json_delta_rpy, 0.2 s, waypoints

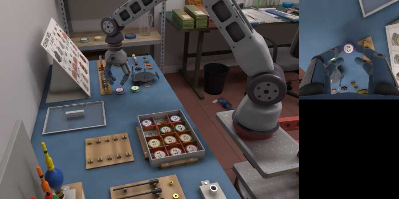R 811 -336 66, 0 1 -100, 91 -41 -1, 29, tips 18 -23 147, 18 23 146, -18 23 147, -18 -23 147. Camera 903 634 583, -20 -82 -54, -97 24 0

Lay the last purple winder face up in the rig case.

{"arm": {"position": {"x": -2.2, "y": -0.6, "z": -16.0}, "rotation": {"roll": -0.5, "pitch": 0.1, "yaw": 3.0}, "thumb": {"thumb_x": 0.0, "thumb_y": -0.1, "thumb_z": 0.0}, "index": {"index_x": 0.0, "index_y": 0.1, "index_z": -0.1}, "middle": {"middle_x": 0.0, "middle_y": -0.5, "middle_z": -0.6}, "ring": {"ring_x": 0.0, "ring_y": 0.5, "ring_z": -0.1}}}
